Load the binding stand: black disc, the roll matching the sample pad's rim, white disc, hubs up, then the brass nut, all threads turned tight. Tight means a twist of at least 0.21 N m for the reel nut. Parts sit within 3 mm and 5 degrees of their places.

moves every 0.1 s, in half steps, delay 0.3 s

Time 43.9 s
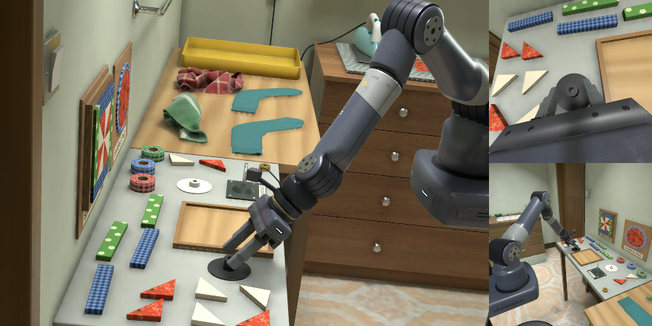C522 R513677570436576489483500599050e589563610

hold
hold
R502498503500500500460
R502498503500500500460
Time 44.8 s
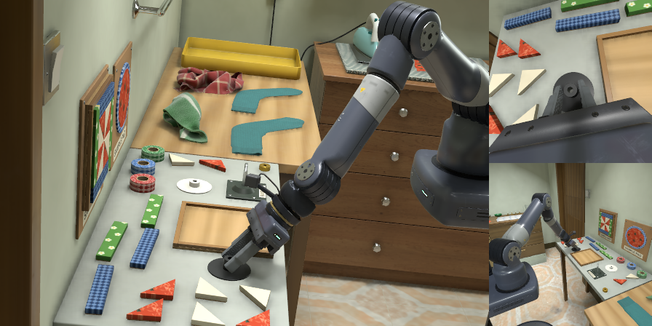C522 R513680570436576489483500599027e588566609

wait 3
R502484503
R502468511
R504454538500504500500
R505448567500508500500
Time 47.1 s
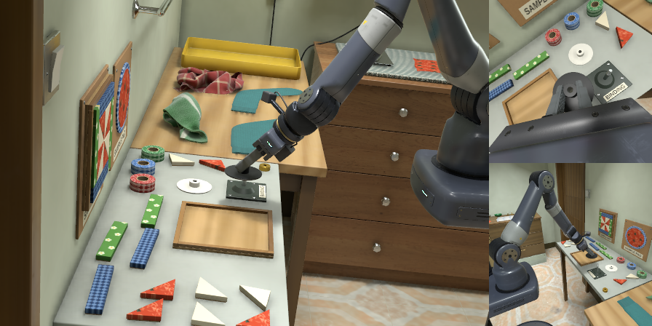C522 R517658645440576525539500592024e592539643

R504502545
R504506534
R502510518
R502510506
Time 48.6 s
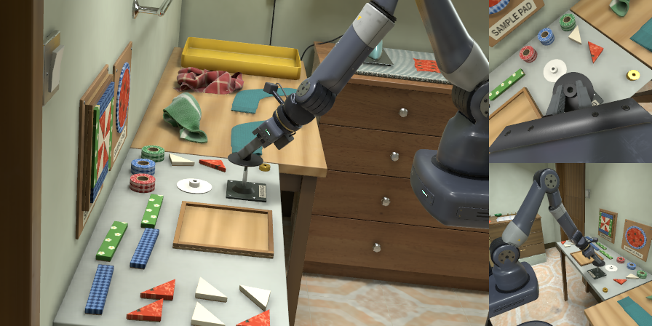C522 R519659665441576529544500590024e590539654

R503512501
R501522502
R501532502
R501538502
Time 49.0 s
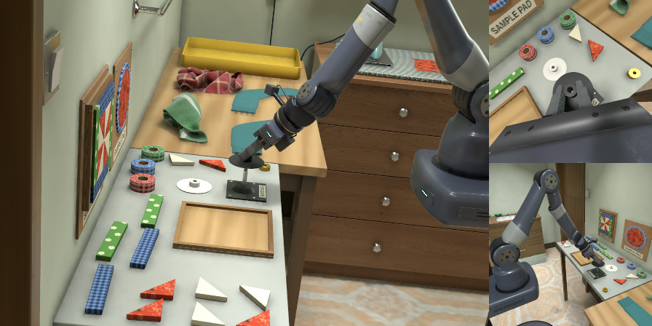C522 R519661665441576529544500590024e589539654

R500540500
R500538500
R500532500
R500522500
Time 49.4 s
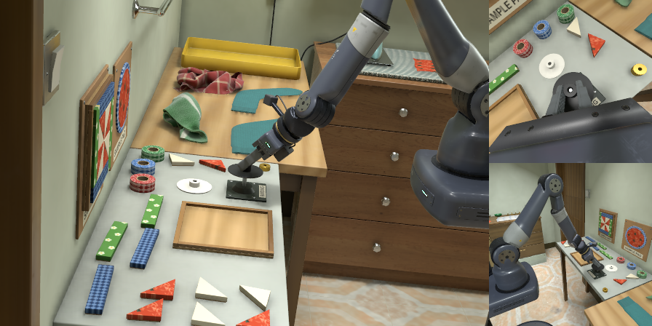C522 R519667665441576529544500590024e585544653

R500514500
hold
hold
R500500500500500500512
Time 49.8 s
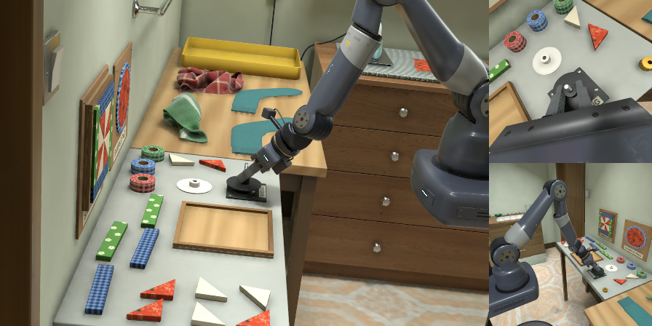C522 R519675665441576529544500590024e580549652

hold
hold
hold
hold
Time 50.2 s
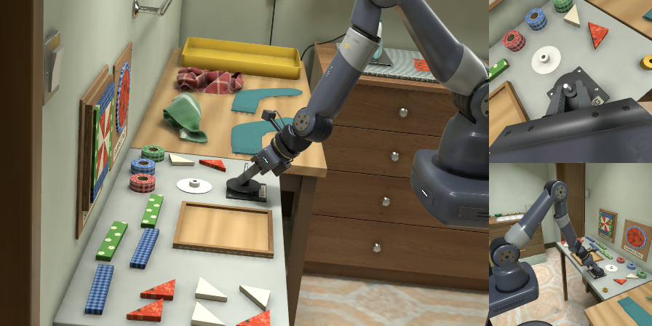C522 R519675665441576529545500590026e579550652

hold
R499484503500500500540
R489472505500500500540
R459472511500500500539
R426476519500498500500
R408482522499498498500
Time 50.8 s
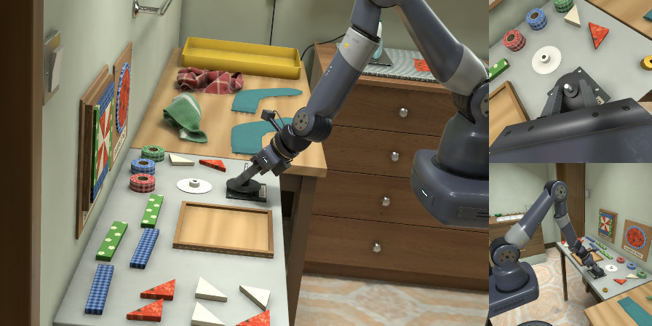C522 R519675665441576529544500590036e580549652

R404486522499496498500
R405490521
R405492524500496500500
R404494522499494498500
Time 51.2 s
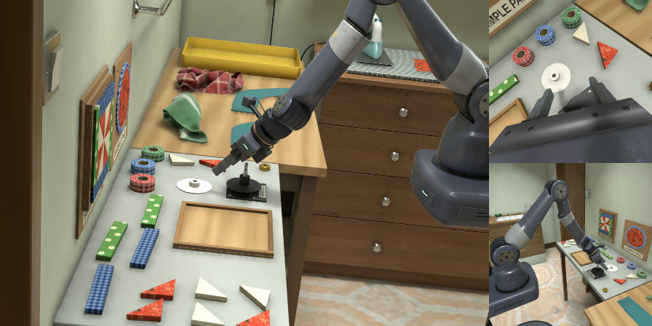C522 R505669668442576529544500590077e579550656

R404494522
R414496520500496500500
R428496518
R440496515500498500500
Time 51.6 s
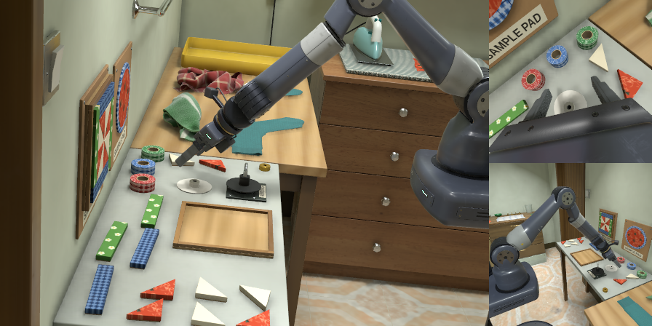C522 R483668673442577526541500591080e572558660

R454498510
R470498509
R483498507
R492498503
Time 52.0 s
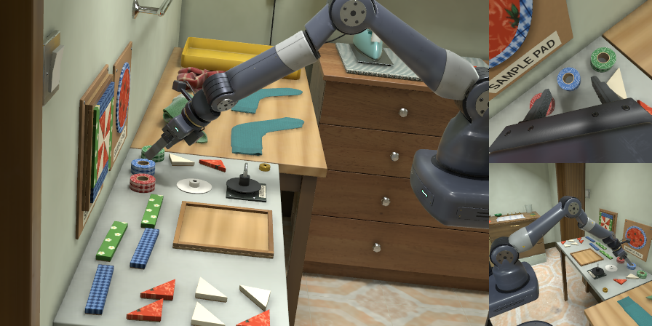C522 R466668677441577525539500592080e566569662

hold
hold
R503498501
R503500501
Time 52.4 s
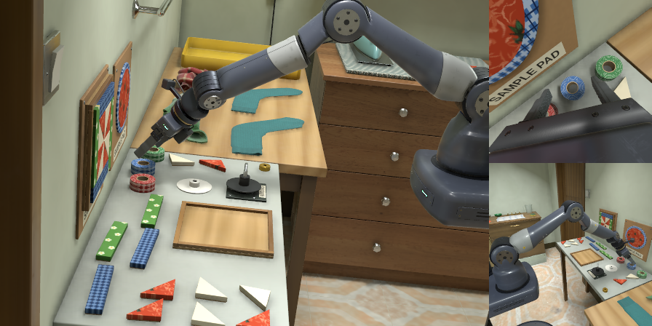C522 R461668678441577525539500592080e564573663

R498510501
R493522505
R490532507
R491538504
R494536502
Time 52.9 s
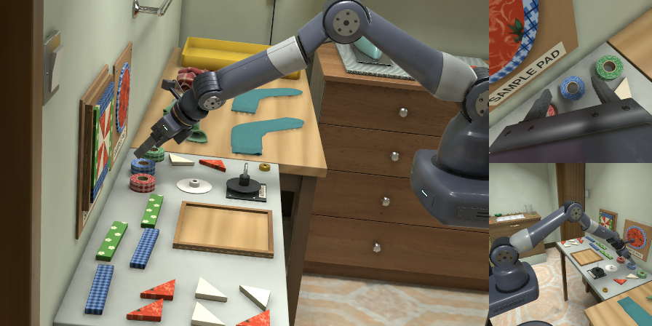C522 R461668678441577525539500592080e564574663

R497526502
R499516503
R501510502
R500504500
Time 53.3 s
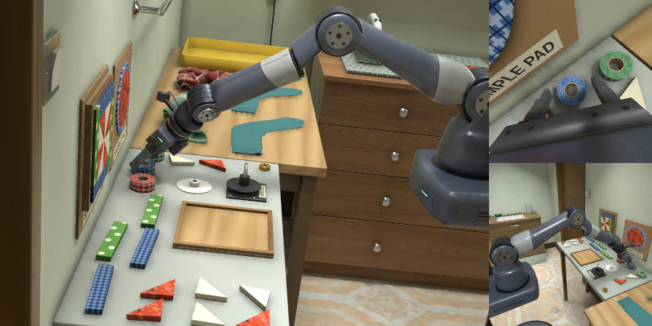C522 R458676679441577525539500592080e562581664

hold
hold
R503498501
R503498501500500500460
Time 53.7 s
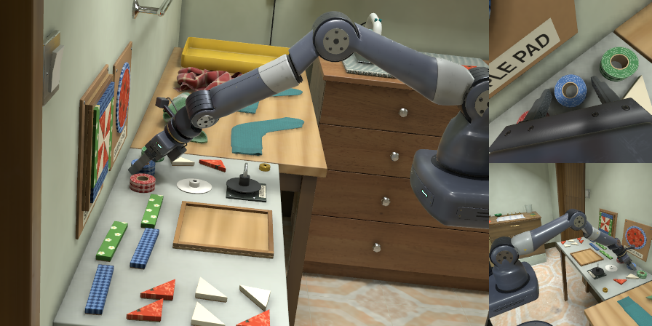C522 R458680679441577525539500592080e561584664

R503498501500500500460
R503498501500500500460
R501498502500500500460
R500498500500500500460
R502498499500500500490
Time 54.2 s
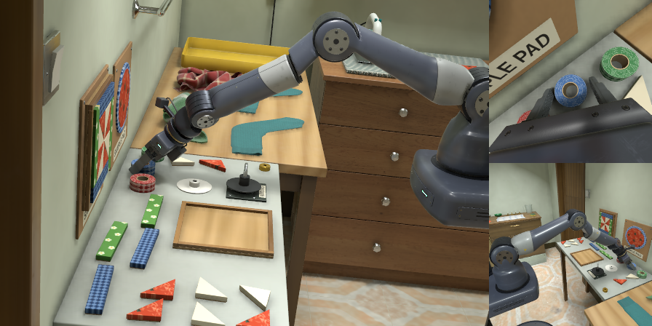C522 R458680679441577525539500592068e561584664

R503498501500500500490
R503498501500500500490
hold
hold
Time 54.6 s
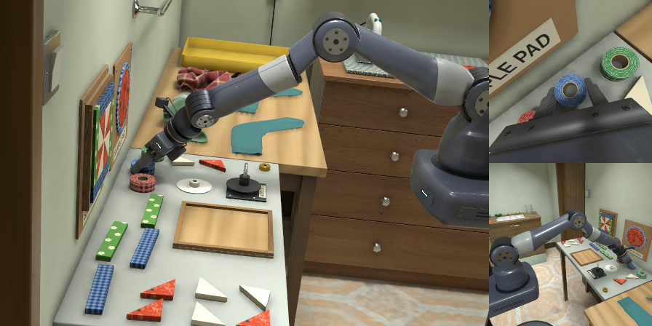C522 R458680679442577525539500592056e561584664

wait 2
R507484500
R516470499
R545460491499502498500
R576460484497504495500
R595460479495506493500
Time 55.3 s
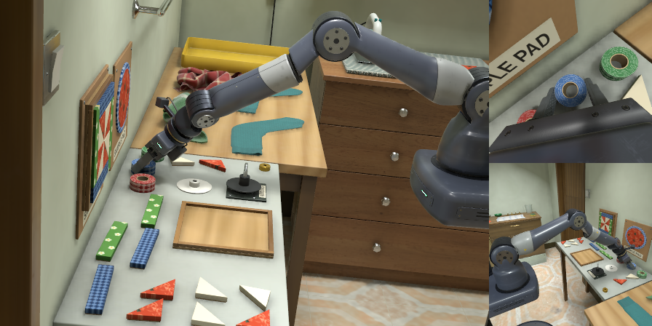C522 R458679679442577525539500592056e561582664

R599466478495508489500
R600470480494508487500
R600470480494508487500
R605472479493510486500
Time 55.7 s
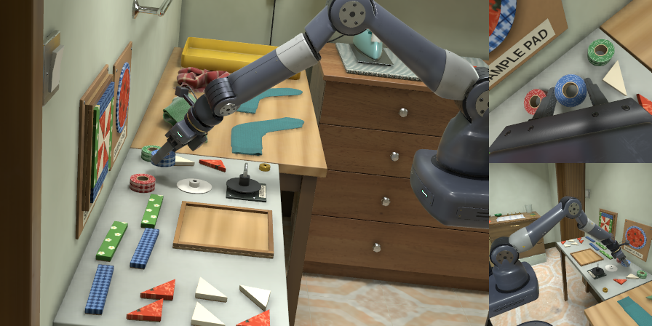C522 R473670676444579525541501591056e568566662

R603474478495510486500
R597476479495508489500
R589480481496506491500
R578486486
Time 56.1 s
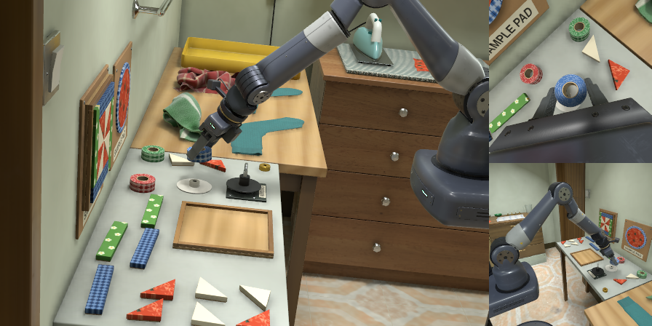C522 R494664671453585524547501588056e578550659

R564492488
R542508491499500498500
R519526496
R507536500
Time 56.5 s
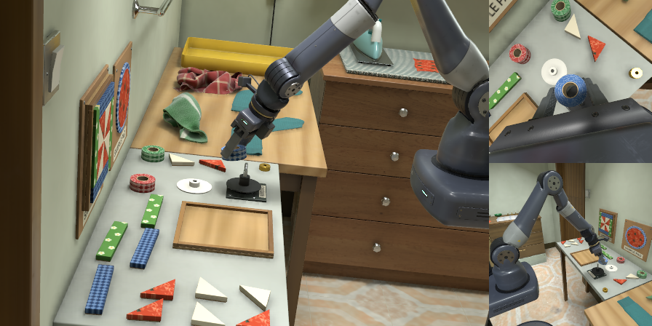C522 R513659667459588524551500586056e588540657

R503536501
R500524500
R501514502
hold
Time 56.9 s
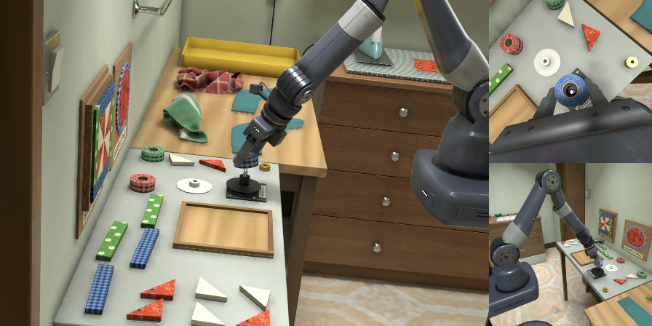C522 R519664666460589524551500586056e588540656

R503500501
hold
hold
R500504500
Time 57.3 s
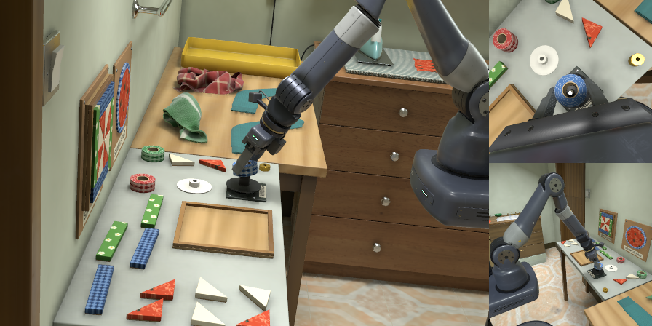C522 R519668666460589524551500586056e585543656

R500510500
R502510499
R506508498501500502500
R506506501506502508500
R506508501511502517500
